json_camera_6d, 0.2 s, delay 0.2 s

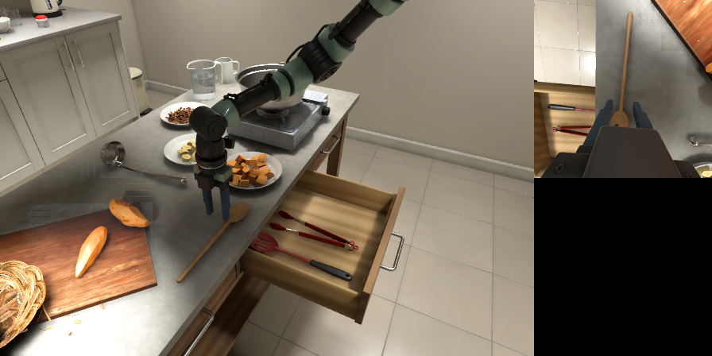R -120 84 869, 0 80 60, -89 -27 37, 36. Camera 813, 0 -80 -60
{"arm": {"position": [-0.120, 0.084, 0.869], "rotation": [-0.463, 0.529, -0.711, -0.887, -0.274, 0.373], "gripper": 0.036}}

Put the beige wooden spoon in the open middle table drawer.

{"arm": {"position": [-0.120, 0.090, 0.871], "rotation": [-0.463, 0.526, -0.713, -0.886, -0.276, 0.372], "gripper": 0.036}}
